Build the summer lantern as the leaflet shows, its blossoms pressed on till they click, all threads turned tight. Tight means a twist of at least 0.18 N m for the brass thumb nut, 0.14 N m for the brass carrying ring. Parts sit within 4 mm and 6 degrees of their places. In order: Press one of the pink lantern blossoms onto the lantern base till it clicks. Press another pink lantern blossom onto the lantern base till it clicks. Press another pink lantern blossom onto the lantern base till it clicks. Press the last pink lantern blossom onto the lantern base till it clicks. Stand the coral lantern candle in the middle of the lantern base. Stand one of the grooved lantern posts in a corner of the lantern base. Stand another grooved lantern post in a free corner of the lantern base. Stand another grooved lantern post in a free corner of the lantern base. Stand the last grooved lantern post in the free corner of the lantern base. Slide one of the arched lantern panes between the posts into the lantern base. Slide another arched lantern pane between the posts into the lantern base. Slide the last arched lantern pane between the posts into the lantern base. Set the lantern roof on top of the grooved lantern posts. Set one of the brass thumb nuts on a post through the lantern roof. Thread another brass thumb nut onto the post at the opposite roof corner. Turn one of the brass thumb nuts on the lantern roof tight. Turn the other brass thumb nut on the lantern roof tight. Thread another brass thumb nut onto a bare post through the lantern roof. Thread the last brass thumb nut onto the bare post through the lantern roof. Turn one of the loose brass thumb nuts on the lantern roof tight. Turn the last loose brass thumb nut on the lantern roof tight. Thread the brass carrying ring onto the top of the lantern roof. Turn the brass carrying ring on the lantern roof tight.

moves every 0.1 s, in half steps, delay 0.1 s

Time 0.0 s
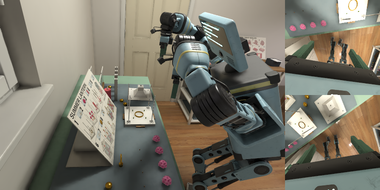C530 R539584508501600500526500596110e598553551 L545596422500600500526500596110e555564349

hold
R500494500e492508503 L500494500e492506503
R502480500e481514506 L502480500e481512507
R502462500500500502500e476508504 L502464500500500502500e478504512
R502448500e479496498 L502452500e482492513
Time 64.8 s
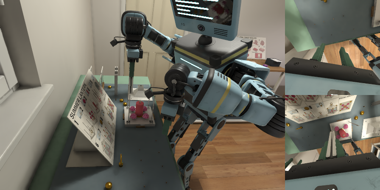C530 R494586436500600500489500599020e498541512 L532610372500600499537500593047e604570349

R498514500
R500514500
R500514500
hold
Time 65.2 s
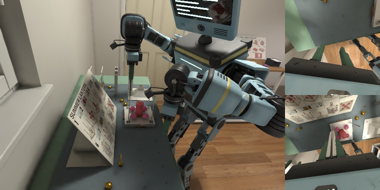C530 R494589436500600500489500599020e497543512 L532610372500600499537500593047e604570349

R500502500502500498500
hold
hold
R500518500
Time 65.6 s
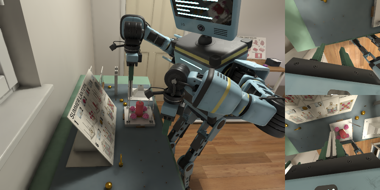C530 R494590436501600501489499599020e497543512 L532610372500600499537500593047e604570349

R500538500
R500558500
R500572500
R500580500
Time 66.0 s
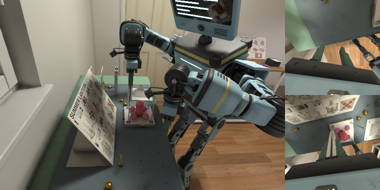C530 R494602436501600501489499599020e494549512 L532610372500600500537500593047e604570349

R500582500e488530500
R500582502
R500580502
R502576500
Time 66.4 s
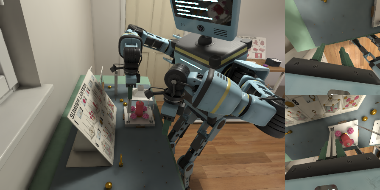C530 R494618436501600501489499599020e492554512 L532610372500600500537500593047e604570349

R502570500
R500550500
R500532500
R500522500
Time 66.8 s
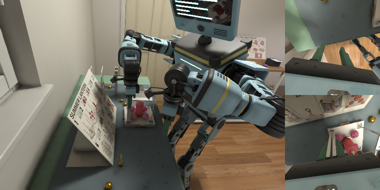C530 R494631436501600501489499599020e490562512 L532610372500600499537500593047e604570349

R500516500
R500508500
hold
hold
